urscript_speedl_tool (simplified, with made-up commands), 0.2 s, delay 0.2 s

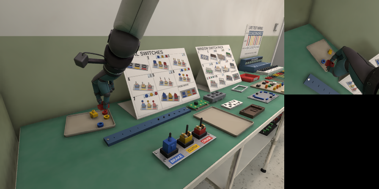R -134 219 472, -1 100 1, -67 -1 74, 6, tips 15 32 124, 15 63 125, 7 45 63, -10 41 57, -22 41 51. Base. Camera 330, 0 36 93, 100 0 0

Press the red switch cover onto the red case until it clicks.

speedl(in_tool([-0.160, -0.165, -0.001, -0.01, -0.01, 0.05]), a=5)
rq_move(255)
set_thumb([0.000, 0.000, 0.000])
set_index([0.000, 0.000, 0.000])
set_middle([0.000, 0.000, 0.000])
set_ring([0.000, 0.000, 0.000])
set_little([0.000, 0.000, 0.000])
set_base([0.000, 0.000, 0.00])
